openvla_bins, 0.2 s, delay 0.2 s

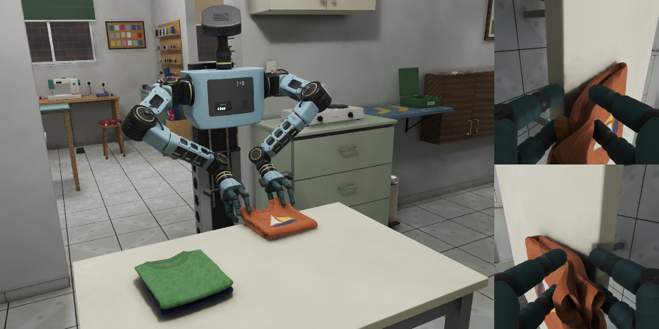R -17 161 1328, 40 73 -55, -23 66 71, 18, tips 19 -16 131, 19 19 131, -19 19 131, -19 -19 131. L 132 138 1403, 38 75 -55, 23 -65 -72, 20, tips 19 18 131, 19 -18 131, -19 -19 131, -19 18 131. Base. Camera 548, -4 -96 -27

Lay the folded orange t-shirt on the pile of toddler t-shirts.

128 127 128 128 128 128 4 128 131 128 128 126 128 128 125 128 128 130 128 128 128 129 128 128 128 11 128 126 128 128 130 128 128 130 128 128 126 128 128 128 128
